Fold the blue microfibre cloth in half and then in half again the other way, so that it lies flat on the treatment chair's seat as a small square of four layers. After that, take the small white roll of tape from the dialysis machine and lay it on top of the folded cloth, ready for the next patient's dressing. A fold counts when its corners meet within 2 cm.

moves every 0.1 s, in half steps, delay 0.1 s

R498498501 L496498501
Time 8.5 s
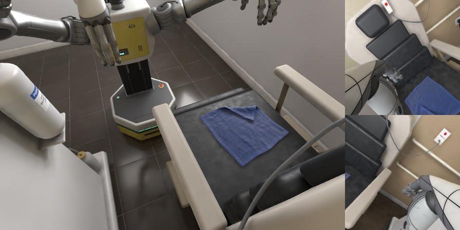C552 R452568363500600500531500405104t509490633i525612635m507613635r489613631e364550380 L563567407500600500468500595104t509510633i525388635m507387635r489387631e576572497

R508506506500498500500t501503501i500497501m500496500r500496500 L498508494499504498500t501496501i500504501m500504500r500504500
R526518510500496500500t501507501i500493501m500493500r500493500 L498524482499510498500t501493501i500507501m500507500r500507500
R552534517498494501500t502510500i500490500m500490500r500490500 L500546466499518496500t502490500i500510500m500510500r500510500
R574548522497490499500t502511500i500490500m500489500r500489500 L501566451499526496500t502490500i500510500m500511500r500511500
R586558527496488499500t502509499i500491499m500489500r500489500 L502578442498530494500t502490500i500510500m500511500r500511500
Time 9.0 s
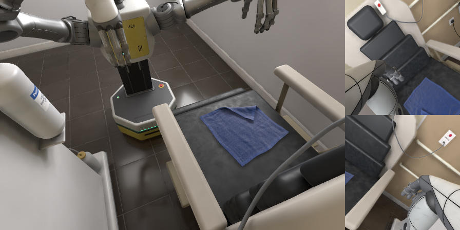C552 R462574366500600499536499407085t510500634i525601636m506602635r489603631e371551378 L564576400502600500480501598085t510499634i525399636m506398635r489397631e577575496

R589562528496486499500t501509500i500491500m500489500r500489500 L501584439498532494500t502490500i500510500m500511500r500511500
R587564529496484499500t502510500i500490500m500489500r500489500 L499584437498534494500t502490500i500510500m500511500r500511500
R585566529497482499500t502510500i500490500m500489500r500489500 L499584437498532494500t502490500i500510500m500511500r500511500
R585570527496480499500t502511500i500489500m500489500r500489500 L501584437496532495500t502490500i500510500m500511500r500511500
R583572528495478497500t502510500i500490500m500495500r500495500 L501584437496532495500t502491500i500506500m500505500r500505500
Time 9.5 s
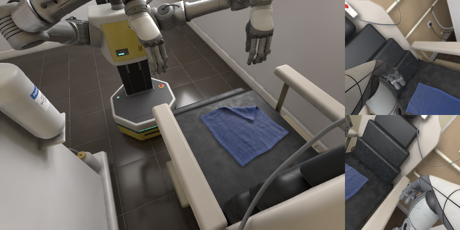C552 R485592372499600496549497413054t513515634i525586636m506585635r489585631e390557376 L565599383507600498509502600054t513484634i525414636m506415635r489415631e579585488

R580576527495476497500t500503500i500495500m500495500r500495500 L501584437496532495500t500497500i500505500m500505500r500505500e502542455
R576578526493474498500t500502500i500497500m500497500 L498582435498532492500t500498500i500504500m500503500
R571582525493472498500i500498500m500499500 L500582435498530492500t500499500i500503499m500501500
R567586527493470498500t500510499i500493499m500497499 L500582435498530494500t501489498i500508498m500503499
R562588524493466498500t500501500i500499500m500499500 L500582435496528495500t500498500i500500499m500501500
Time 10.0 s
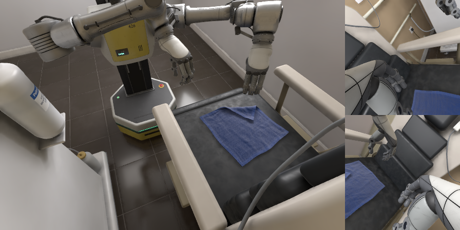C552 R508615379501599490570492429038t514524634i525577635m506580635r489580631e405569375 L566623364510599494540502592037t514475633i525424634m506420635r489419631e579597475

R558590523491464499500t500505500i500498500m500497500 L500580435496528495500t500495500i500503500m500502500
R551592521491462499500t499497500i500503500m500501500 L499580433498526494500t499504501i500496501m500499500
R544588519491462499500t500498500i500502500m500501500 L501578430498524494500i500498501
R539588517491462499500 L498576429496522495500m500499500
R537586516491462499500 L498574429496522495500
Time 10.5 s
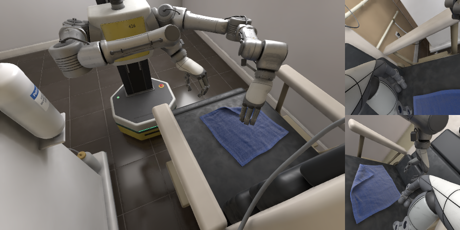C552 R521639384505598483590488458041t514522634i525579635m506580635r489580631e413583374 L566645346512599489559502580041t514478634i525421636m506420635r489419631e573609457

R537588516491462499500e518574496 L498574429498520494500
R537590516491462499500e516578499 L499574431499516496500
R533596512491464499500 L499576439499512496500
R530598507494470500500 L500578448499510496500
R521598501496478499500 L502580460499508496500
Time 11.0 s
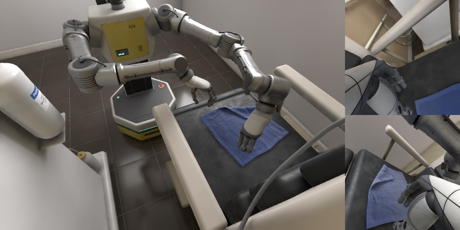C552 R530661387510597479598487486041t514522634i525579635m506580635r489580631e418601374 L566664330513598488569500572041t514478634i525421636m506420635r489419631e560618438

R513596496497486499500 L501582470497506497500
R506582494497492499500 L501570483
R502564493 L501552489499500498500
R501536496 L501528497
R499514498499500498500 L498510501
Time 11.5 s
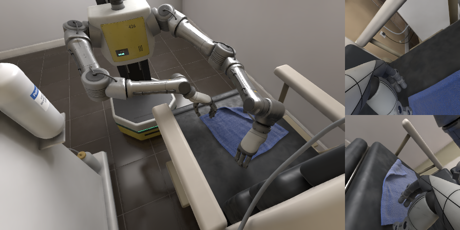C552 R532681386512597478599487493041t514522634i525579635m506580635r489580631e421613376 L567681325513598487571500570041t514478634i525420636m506420635r489419631e551624429

hold
L497496503
hold
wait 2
R496496501 L495492504e499490496
Le499490498
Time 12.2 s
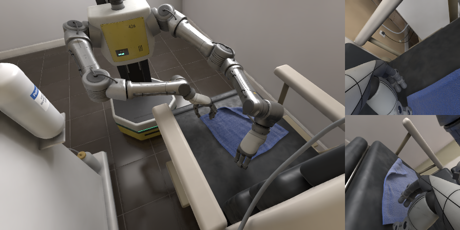C552 R532681386512597478599486493041t514522634i525579635m506580635r489580631e420613376 L567681325513598487571500570041t514478634i525420636m506420635r489419631e551623430

R497496503
hold
L497496503
hold
R496508499 L497508505
R495524497 L500524506
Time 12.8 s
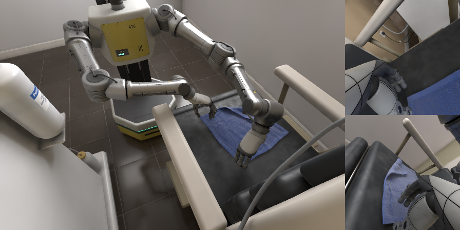C552 R532681386512597478599486493041t514522634i525579635m506580635r489580631e420613376 L567680325513598487571500571041t514478634i525420636m506420635r489419631e552623430

R495532497 L500532506
R497532499 L497530505
R497526499 L497524503
R496520501 L499520503
R496514501t500500501 L497510503
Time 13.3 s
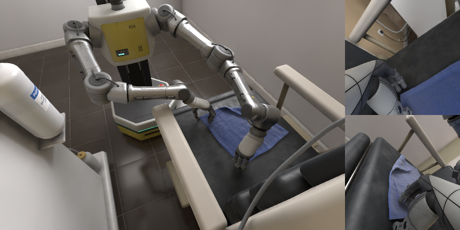C552 R532688385512597478599486493041t514522633i525579635m506580635r489580631e420617376 L567688326513598487571500571041t514478634i525421635m506420635r489419631e550626429

L497508503
L499508503
Rt500498501
Ri500499500m500499500r500499500 Lt500499500i501500500r500501500
R503514501t500502500i500496500m500496500r500495500 L499508504t501495500i501504500m500504500r500505500
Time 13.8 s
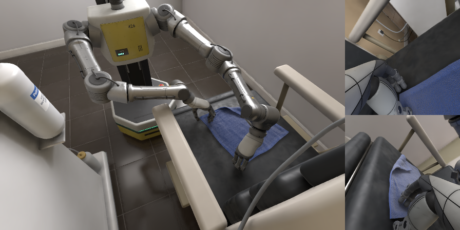C552 R531688385511597478599487493040t514523634i525579635m506580635r489580631e421617377 L567688326513598486571501571041t514478634i524421635m506420635r489419631e549627428

R504514501t500503500i500495500m500495500 L502508506
R506514500i500495500m500495500r500495500 L505508509t501495500m500505500r500505500
R506514500i500495500m500495500r500495500 L506508511t501496500i500505500m500504500r500505500
R508514499i500495500m500495500r500495500 L506508511t501496500m500504500r500505500
R508514499t500501500i500495500m500495500r500495500 L505508509t501496500i500505500m500505500r500505500
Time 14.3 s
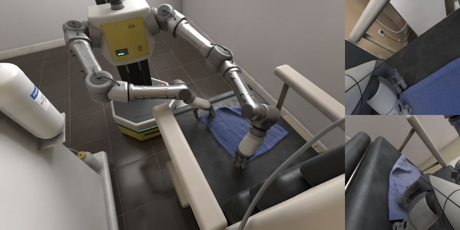C552 R532688385510597478599488493036t514520634i525572635m506573635r489573631e422617377 L568688327513598486571501571032t515472634i525423636m506426635r489427631e550627430

R510516499i500495500m500495500r500495500 L506508511t501496500i500506500m500504500r500505500
R510516497i500495500m500495500r500495500 L507508510t501496500m500505500r500505500
R508516498t501504500i500495500m500495500r500495500 L507508510i500506500m500505500r500505500
R508516498t501505500i500495500m500495500r500495500 L507508508t501497500i500507499m500505500r500505500
R508516498t501505500i500495500m500495500r500495500 L507510510t501497500i500507499m500505500r500505500
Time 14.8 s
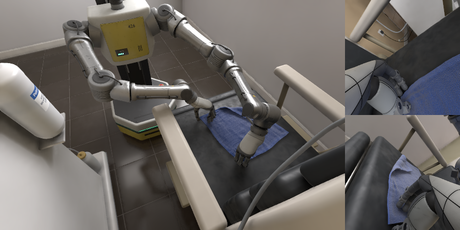C552 R534688385510597478599488493035t513514634i525565636m506565635r489565631e424617379 L569688328513598486571501571021t516467634i525426636m506433635r489434631e552627431

R510516497i500495500m500495500r500495500 L507510510t501497500i500507499m500505500r500505500
R510516497t501507500i500494500m500495500r500495500 L506508511t500497500i500505500m500505500r500505500
R510516497t501508500i500494500m500495500r500495500 L505508509t500497500i500505500m500505500r500505500
Rt501509500i500494500m500495500r500494500 Lt500497500i500505500m500505500r500505500
Ri500494499m500495500r500494500 Lt500497501i500506500m500505500r500505500
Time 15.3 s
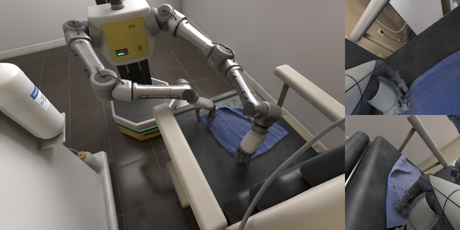C552 R536688386509597478599489493033t512507634i525556636m506557635r489557632e426617380 L570688329513598486571501571009t517462634i525433636m506441636r489443632e553627432

Rt502510500m500495500r500495500 Lt501497501i500506500m500506500r500505500
R501514496t502513500i500498499m500499499 Lt501495500i500507499m500506499r500504500
R503504497t503523498i498494497m500498498 L504498505t501493499i500508499m500506499
R504490499t504535495i497488495m500495497e495508497 L504484507t501492499i500508499
R505472503t504541490i495483492m499491496e490500495 L502468506t501497499i500507499m500503498
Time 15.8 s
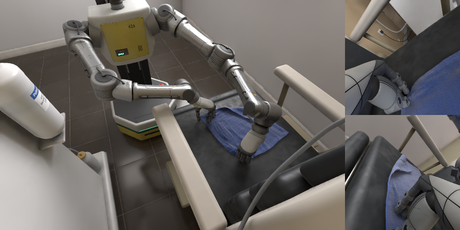C552 R537688385510597478599488493006t515527633i524547633m506552634r489552632e426617380 L571688330513598487571500571001t517460635i525441636m507445637r489448632e554627433

R502456506t502523494i497490495m499492497e499486496 L500454506i499507499
R502456506t500509499i498496498m500497500 L498454507i499506499
R502466506t500511497i498494496m500498500 L500464506t501494498i499503499
R501480504t499496503i502504502m501505503 L499480504t502481494i498507496m499506497
Rt500499503i501508503m501508503r500503500 Lt504470487i497513493m499510495
